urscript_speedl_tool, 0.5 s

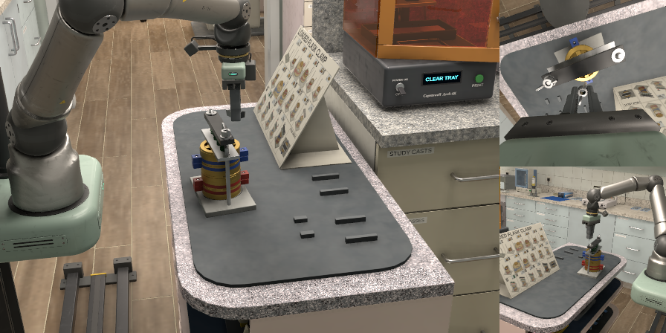R -43 532 1352, 0 100 0, 1 0 100, 17. Base. Camera 741, -1 44 90, 100 3 0

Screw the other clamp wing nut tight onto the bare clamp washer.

speedl(in_tool([0.082, 0.102, -0.044, 0.00, 0.01, -1.41]), a=5)
rq_move(234)
set_base([0.000, 0.000, 0.000])
